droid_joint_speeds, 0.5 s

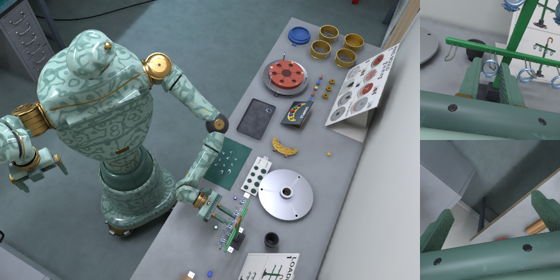R joints 129 59 -80 121 -113 147 -169, 321 -258 449, 0 0 -100, 0 100 0, 110. L joints 68 28 -99 85 22 -109 -30, 624 246 116, 85 50 -19, 51 -86 1, 25. Torso joints 347. Base. Camera 969 -59 1454, -45 26 -86, 50 87 1

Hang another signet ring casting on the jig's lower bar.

[0.00, 0.00, 0.00, 0.00, 0.00, 0.00, 0.00, 0.00, 0.00, 0.00, 0.00, 0.01, 0.01, 0.00, -0.02, 0.68, 0.000, 0.000, 0.000, 0.000]
